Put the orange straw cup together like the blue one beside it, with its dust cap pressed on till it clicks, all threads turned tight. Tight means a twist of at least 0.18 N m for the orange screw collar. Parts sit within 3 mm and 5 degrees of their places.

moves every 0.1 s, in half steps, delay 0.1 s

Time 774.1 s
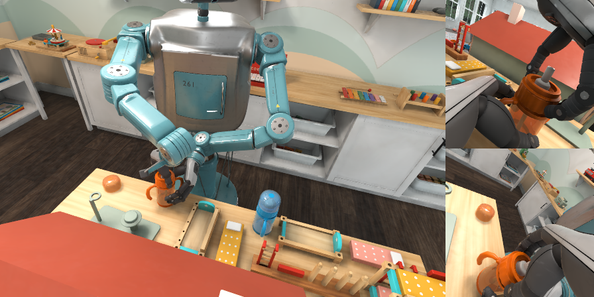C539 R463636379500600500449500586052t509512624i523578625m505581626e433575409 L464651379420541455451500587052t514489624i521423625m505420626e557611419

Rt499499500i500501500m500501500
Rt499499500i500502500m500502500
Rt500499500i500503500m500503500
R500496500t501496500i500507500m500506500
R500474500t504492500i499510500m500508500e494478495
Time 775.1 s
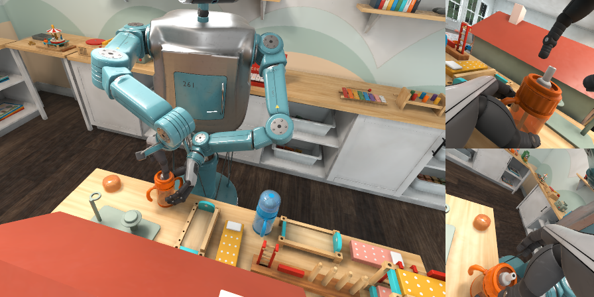C539 R461621380499600498445501584072t514502624i522590625m505590626e428562408 L464652378421541454450500587052t516489624i521422625m505421626e557612419

R446512521493462504500e450456507
R446518521493462504500e447468511
R446518523491462505500e449478510
R446518523491462505500e447482512
R446518521491462505500
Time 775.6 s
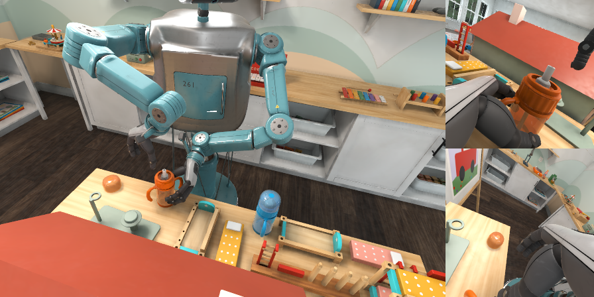C539 R447622385497599489421504561071t515503624i521590625m504590625e414550410 L464652378421541454450500587052t517489624i520422625m505421626e557611419

R446518521491462505500
R446518521491462505500
R446518521491462505500
R446518521491464505500
R446518521491464505500 Lt501469494
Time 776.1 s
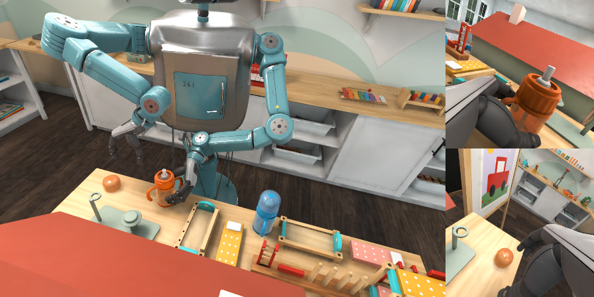C539 R433627390499598480404505529071t515503624i521590625m504590625e400547414 L464652378421541454450500587052t517489624i520422625m505421626e557612419

R446518521491462505500e439508527
R446518521491462505500e439508532 Le499494496
R446526521491462505500
R450532520490466503500e442520535
R467544515494476502500e453546525
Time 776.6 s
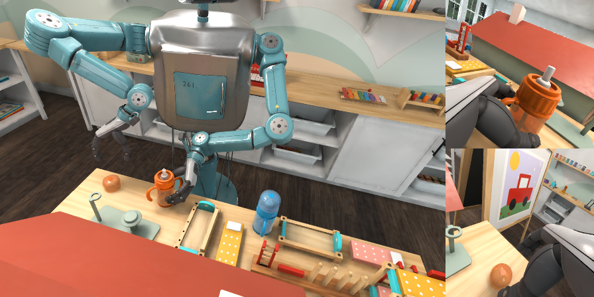C539 R418632395503596472400501494071t515503624i521590625m504590625e384548422 L464651378421541454450500587052t516489624i520422625m505421626e556611418

R483548507e474554510
R494532502498496501500e492538502
hold
R500500500500500500500
hold
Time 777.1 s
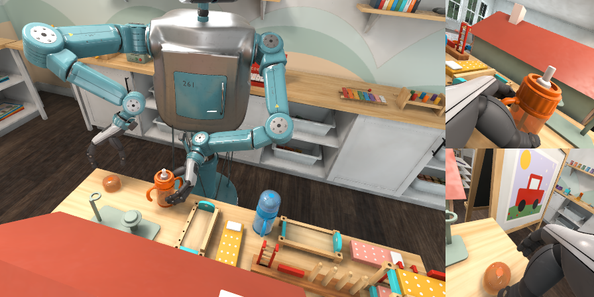C539 R414641397506595469402500482071t515503624i521590625m504590625e378557426 L464652378421541454450500587052t516489624i520422625m505421626e556611419

R499502498
R501520491
R502540485e508536491
R502560479e508554491
R502570474e513556489
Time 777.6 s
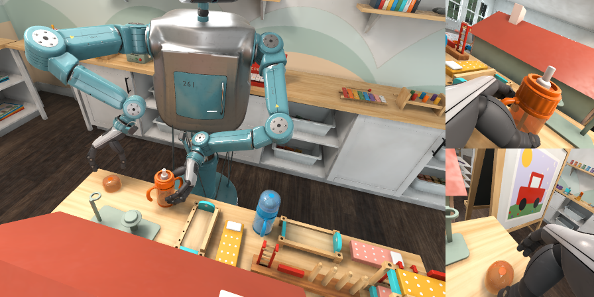C539 R414645396506595470402500483071t515503624i521590625m504590625e379561425 L464652378421541454450500587052t516489624i520422625m505421626e556611418

R502560479e518544490
R502542487e516526491
R500522494 Lt500469494i500519496m500511497
hold
R500500500
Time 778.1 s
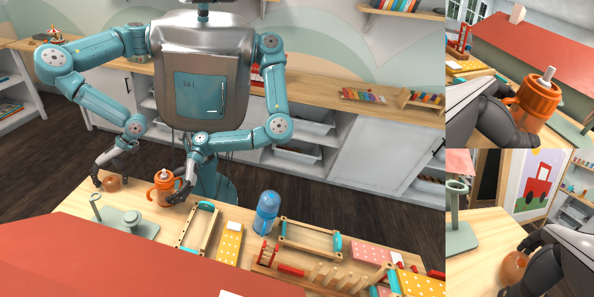C539 R414658391506595470402500483071t515503624i521590625m504590625e382570422 L464652378421541454450500587052t516489624i521423625m505421626e556611418

hold
Rt501503500i500498500m500497500
Rt501505500i500495500m500495500
Rt500505500m500495500
Rt500505500i500495500m500495500
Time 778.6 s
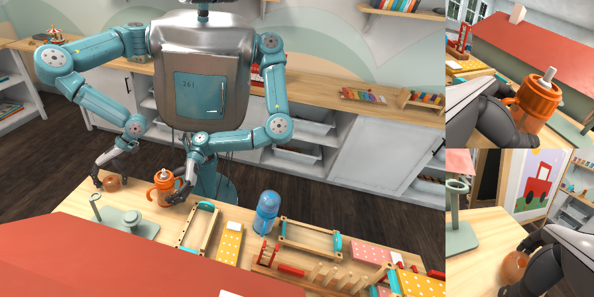C539 R414658391506595470402500483065t515506624i521587625m504586625e382570422 L464652378421541454450500586052t515489624i521423625m505421625e556611418

Rt500505500i500495500m500495500
Rt500505500i500495500m500495500
Rt500505500i500495500m500495500
Rt500499500i500495500m500501500
Rt500499500i500495500m500501500
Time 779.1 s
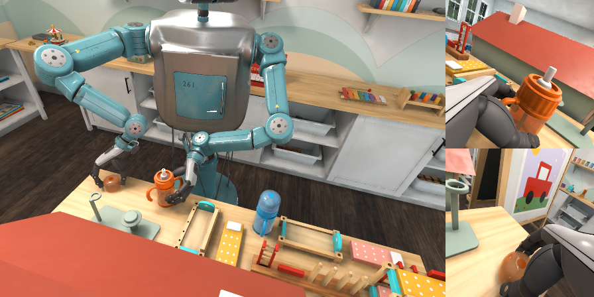C539 R414658391506595470402500483054t515511624i521579626m504581625e382570422 L464652378421541454450500586052t515489624i521423625m505421625e556611418

Rt500503500i500499500m500499500
Rt500511499i500496499m500496499
Rt501517498i500493499m500494499
R500496500t501517498i500491498 Lt502469494
R500476500t501517498i499489498m500493499
R500452500
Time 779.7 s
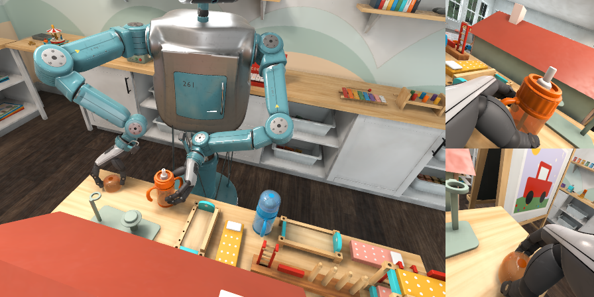C539 R414658391506595470402500483050t515514624i521578625m504580625e382570422 L464652378421541454450500586052t515489624i521423625m505421625e556611418

R502424499
R508406498500496500500i500490499
R521400493500488500500
R537406490500480500500
R554426485501474502500
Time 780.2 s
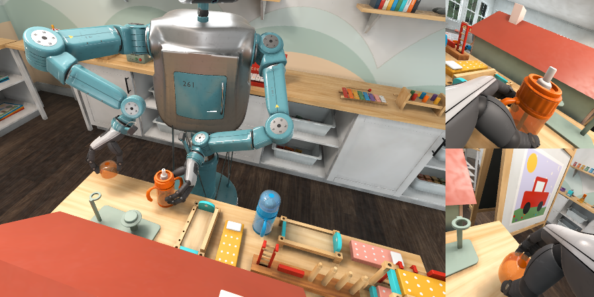C539 R416638391507595470402500479048t515514624i521577625m504579625e378558425 L464652378421541454450500586052t515489624i521423625m505421625e556611418

R567448481501468502500e528460483
R573464479500464500500e534468481
R572470482500462500500
R572472482500462500500
R571476480499462498500
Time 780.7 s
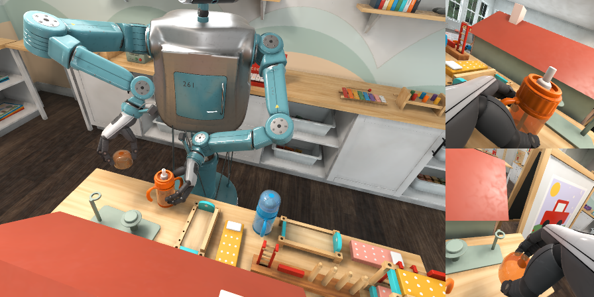C539 R433624386515595473413500452048t515514624i521577625m504578625e385548422 L464651378421541454450500586052t515489624i521423625m505421625e556611418

R573476479499464498500
R571474480500464500500
R572474482500464500500
R571478480499464498500e527482492
R565500481499466498500 Lt503469494
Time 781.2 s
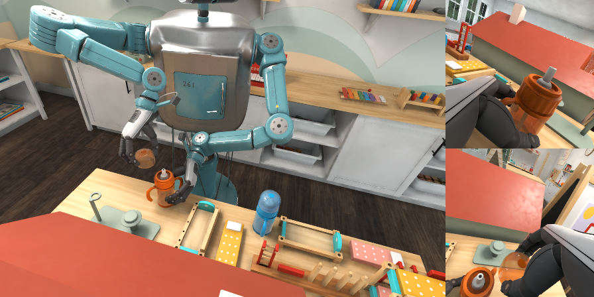C539 R453617381523595480433500425048t515514624i521576625m504578625e392544419 L464652378421541454450500586052t515489624i521423625m505421625e556611418

R554522485500472500500
R531540492500484500500
R510544497499494498500
R500528500
R498510501
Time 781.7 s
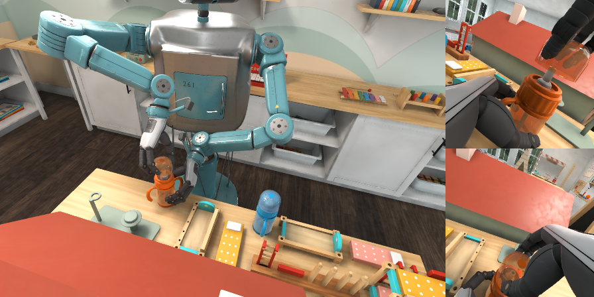C539 R464623378527595485450500414048t515514624i521577625m504579625e398548415 L464652378421541454450500587052t516489624i521423625m505421625e556611418

hold
hold
R498506494511500494500
R496512487520500490500
R495512485523500486500
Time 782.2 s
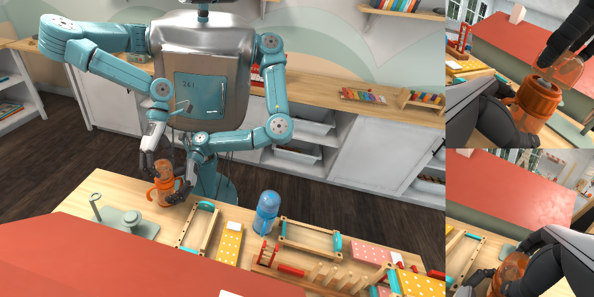C539 R464624378528595487450503414050t515513624i521577625m504579625e397549415 L464652378421541454450500587052t516489624i521423625m505421625e556611418

R497512490519500488500
R500508500512500492500
R502504508
R504502507496500501500
R504504507491500505500
